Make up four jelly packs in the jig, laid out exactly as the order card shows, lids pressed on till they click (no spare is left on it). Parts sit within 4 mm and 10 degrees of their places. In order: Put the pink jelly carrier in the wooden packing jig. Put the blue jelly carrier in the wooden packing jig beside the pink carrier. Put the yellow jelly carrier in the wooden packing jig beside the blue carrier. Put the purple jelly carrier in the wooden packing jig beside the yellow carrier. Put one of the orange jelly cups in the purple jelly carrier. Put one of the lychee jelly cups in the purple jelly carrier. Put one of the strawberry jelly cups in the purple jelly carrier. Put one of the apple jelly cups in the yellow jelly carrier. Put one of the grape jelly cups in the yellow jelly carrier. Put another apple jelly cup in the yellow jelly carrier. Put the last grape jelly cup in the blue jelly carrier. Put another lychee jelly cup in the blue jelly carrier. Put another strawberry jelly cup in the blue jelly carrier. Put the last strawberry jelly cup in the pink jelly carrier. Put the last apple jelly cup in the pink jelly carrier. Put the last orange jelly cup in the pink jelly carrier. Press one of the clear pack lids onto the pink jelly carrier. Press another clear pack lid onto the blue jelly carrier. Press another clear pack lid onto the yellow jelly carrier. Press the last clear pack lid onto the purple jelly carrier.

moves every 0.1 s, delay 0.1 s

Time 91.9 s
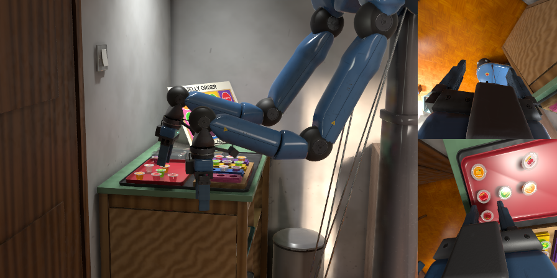C511 R456618717477597505518499598045e546574733 L492623624500600500490500600094e570582633

R496508499
hold
hold
R501500500
hold
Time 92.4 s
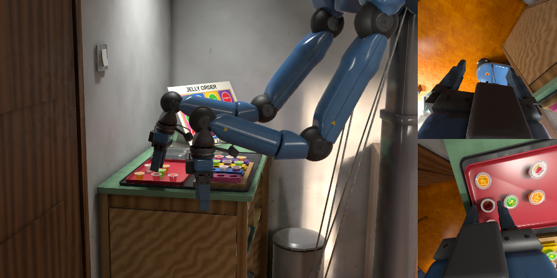C511 R452621716476597505518500598045e544572732 L492623624500600500490500600094e570582633

hold
hold
R500506500
R501512501500500500495
R501513501
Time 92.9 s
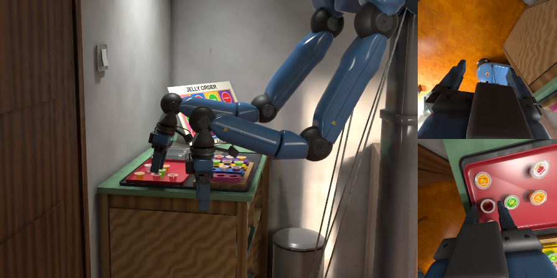C511 R452624716476597505518500598045e544572732 L492623624500600500490500600094e570582633

R500511500
R500506500
hold
hold
R500500500500500500460
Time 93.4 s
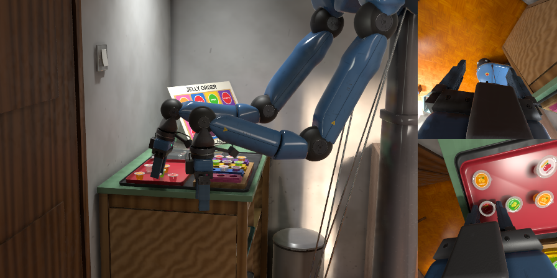C511 R453627716476597505518500598040e544572732 L492623624500600500490500600094e570582633

hold
hold
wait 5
R500485500
R503470501
R519469504
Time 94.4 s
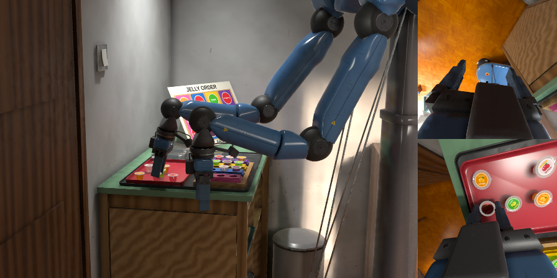C511 R453625716476597505518500598034e544572732 L492623624500600500490500600094e570582633

R537477509500500500500
R548487513
R552495514
R554500514
R553502514
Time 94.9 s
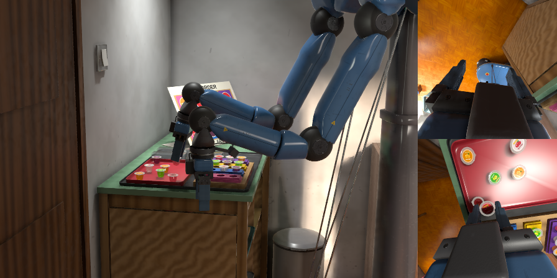C511 R472614721475597504518500598034e560582736 L492623624500600500490500600094e570582633

R550503513
R545503512
R534505509
R521506506
R509504503
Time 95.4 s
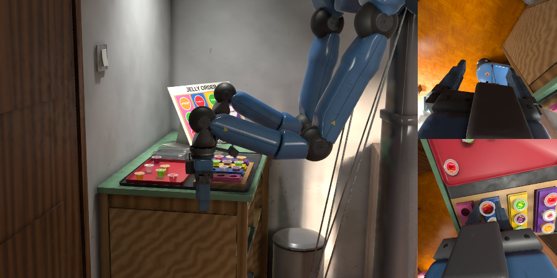C511 R497615727476597504518500598034e583589742 L492623624500600500490500600094e570582633

hold
hold
hold
hold
hold
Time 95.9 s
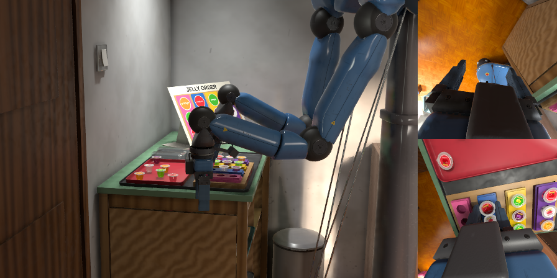C511 R499616728476597504518500598034e586590742 L492623624500600500490500600094e570582633

hold
R501506499
R501513499
R501515500
R501512500500500500511
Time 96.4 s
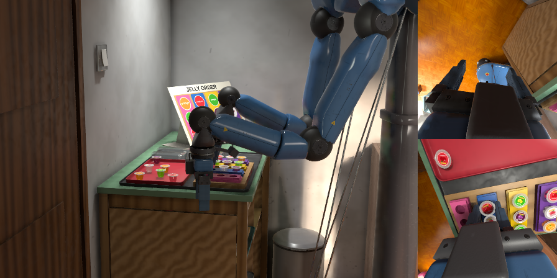C511 R500619728476597505518500598034e587590743 L492623624500600500490500600094e570582633

R500507500
hold
hold
hold
hold
R501491500
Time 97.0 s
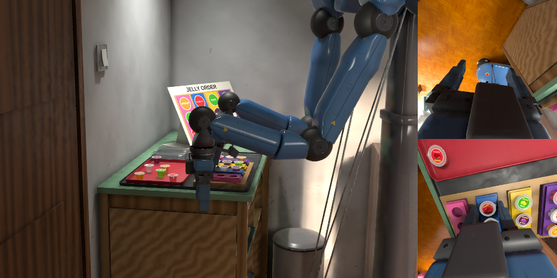C511 R500623728476597505518500598045e588590743 L492623624500600500490500600094e570582633

R498484499
R485483493
R470486487
R462492483
R459497482
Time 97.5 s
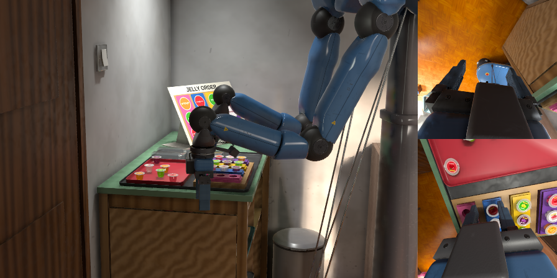C511 R493616725476597505518500598045e579588740 L493623624500600500490500600094e570582633

R459499482
R461501483
R467507485
R474512488
R484512493
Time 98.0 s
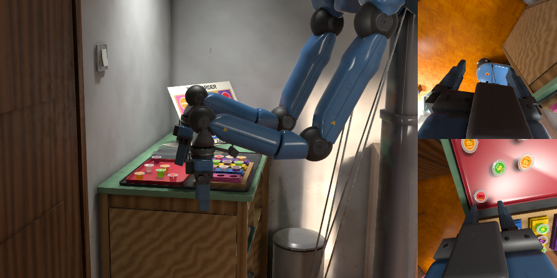C511 R471617716477597505518499598045e559581734 L492623624500600500490500600094e570582633

R493510496
R498506498
hold
hold
hold
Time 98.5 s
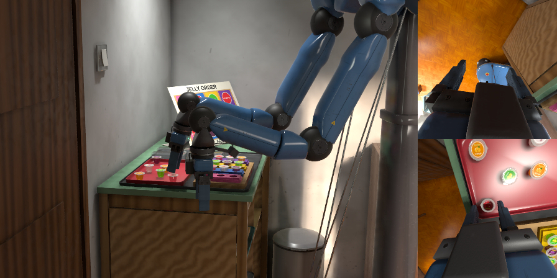C511 R467621713476597505518500598045e556579733 L492623624500600500490500600094e570582633

hold
R500506501
R500512501499500500494
R500514501
R501512501
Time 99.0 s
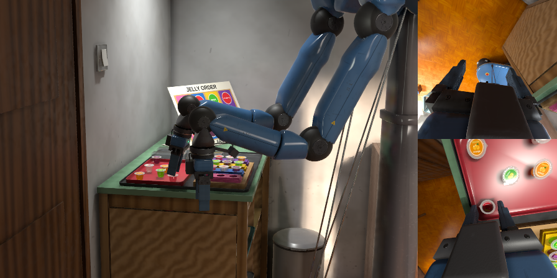C511 R467625714476597504518500598045e556580733 L492623624500600500490500600094e570582633

R501507500
hold
hold
R500499500500500500461
hold
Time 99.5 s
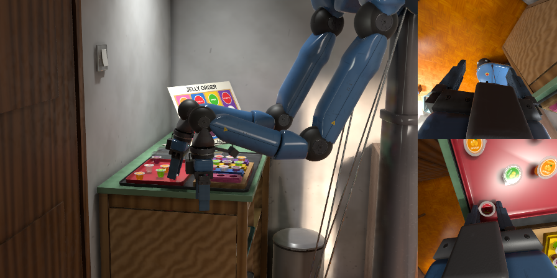C511 R467628714476597504518501598035e557580733 L492623624500600500490500600094e570582633

hold
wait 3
R500485500
R503471500
R516470497
R531477495
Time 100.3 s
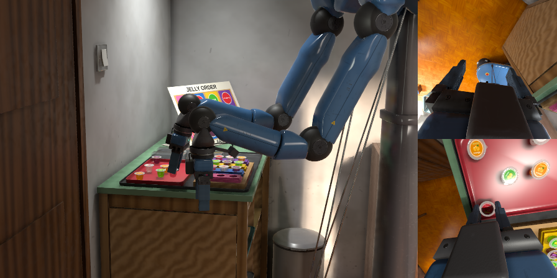C511 R467621714476597504518501598034e557580733 L492623624500600500490500600094e570582633

R541487494
R546495493
R548499493
R548501493
R548502493
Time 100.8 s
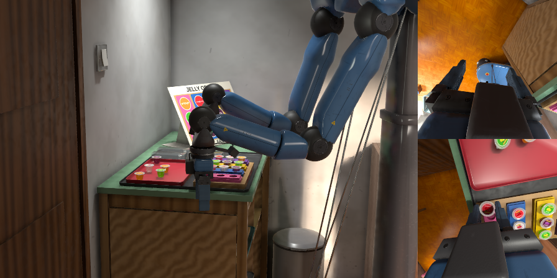C511 R489614710476597504518501598034e572586735 L492623624500600500490500600094e570582633

R547501493
R543502493
R537504494
R527505496
R516505498
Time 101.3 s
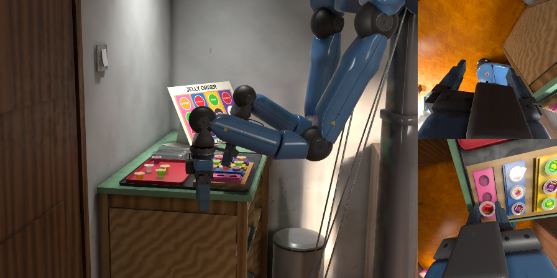C511 R513615706476597504518501598034e590590741 L492623624500600500490500600094e570582633

R507503499500501500500
R501501500
hold
hold
hold
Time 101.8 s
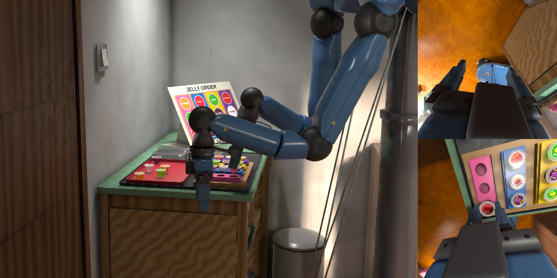C511 R517617705476597504519501598034e594590743 L492623624500600500490500600094e570582633

R501506499
R501513499
R500515500
R500512500500499500511
R501507500
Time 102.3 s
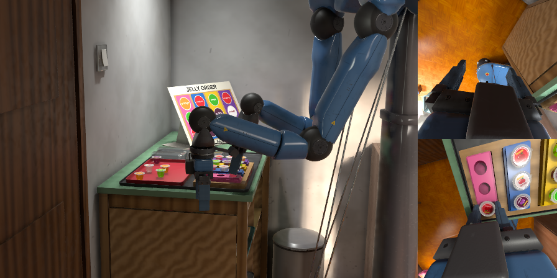C511 R517622705476597504518500598034e595590744 L492623624500600500490500600094e570582633

hold
hold
hold
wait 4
R500491500
R497483501
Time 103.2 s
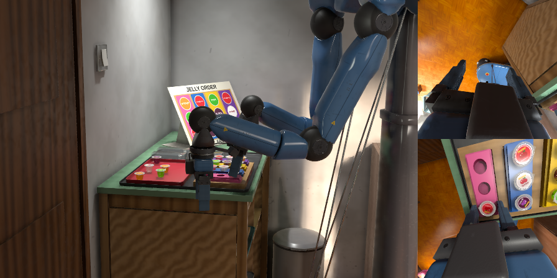C511 R517623705476597504518500598045e596590744 L492623624500600500490500600094e570582633

R481483507
R464486514
R455491517
R453497518
R452499519
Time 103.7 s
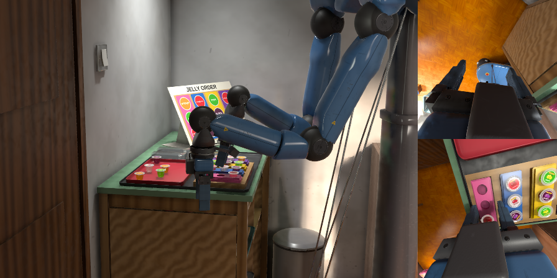C511 R504615710476597504518501598045e585589739 L492623624500600500490500600094e570582633

R452499519
R452499519
R452500519
R452500519
R453501518
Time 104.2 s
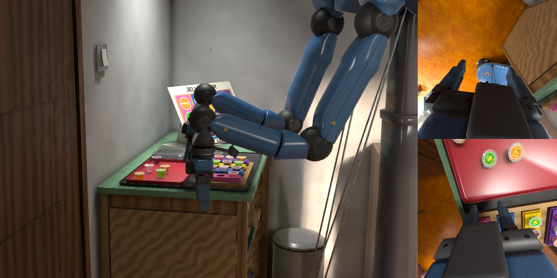C511 R477615721477597504518500598045e564584737 L492623624500600500490500600094e570582633

R457506516
R463510514
R476513509
R489513504
R497508501
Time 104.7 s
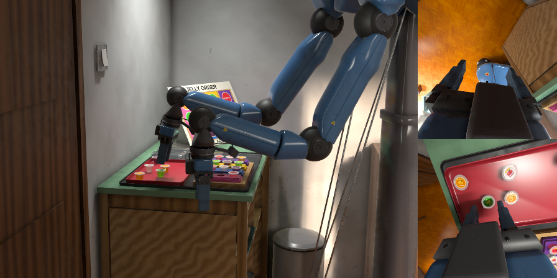C511 R456619730477597504518500598045e548575738 L492623624500600500490500600094e570582633

hold
hold
hold
hold
hold
R501506500
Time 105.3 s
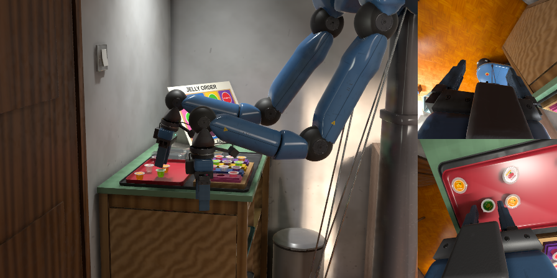C511 R455621730476597504518500598045e548575738 L492623624500600500490500600094e570582633

R501512501501500500494
R501514501
R500512500
R500507500
hold
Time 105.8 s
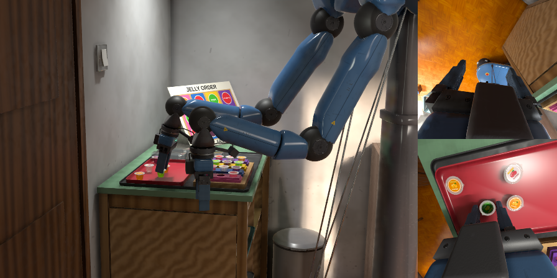C511 R455627730476597505518499598039e548576738 L492623624500600500490500600094e570582633

hold
R501499500500500500461
hold
hold
hold
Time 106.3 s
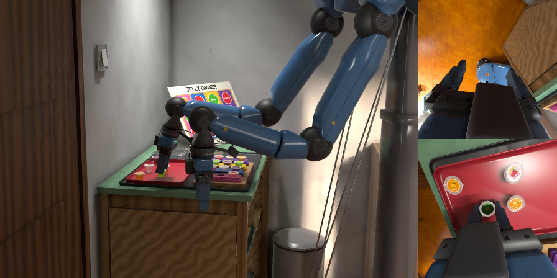C511 R455628730476597505518499598034e548576738 L492623624500600500490500600094e570582633

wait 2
R500497500
R500485500
R502472499
R516471493
R532477486
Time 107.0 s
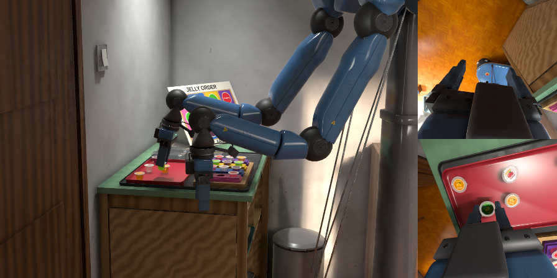C511 R456619730476597505518500598034e548576738 L492623624500600500490500600094e570582633

R542487482
R547495480
R548499479
R548501479
R548501479
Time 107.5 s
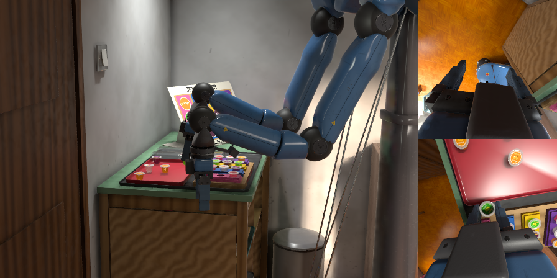C511 R480614719475597505518500598034e565584737 L492623624500600500490500600094e570582633

R548501479
R545502480
R540504483
R529505488
R517505493
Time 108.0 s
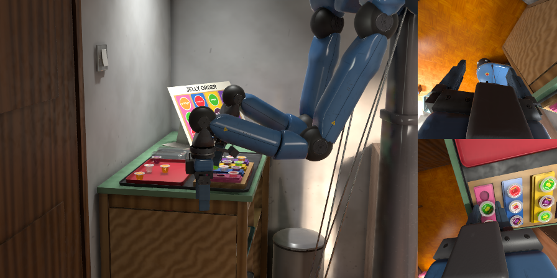C511 R504615709476597505518499598034e583589738 L492623624500600500490500600094e570582633

R508504496
hold
hold
hold
hold
R500506500
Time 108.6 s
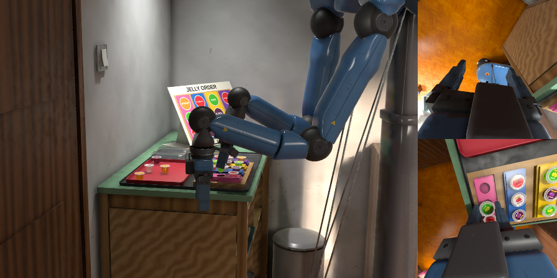C511 R507617707476597505518499598034e586590739 L492623624500600500490500600094e570582633

R500513500
R500515500499500500500
R500512500499500500511
R501507500
hold
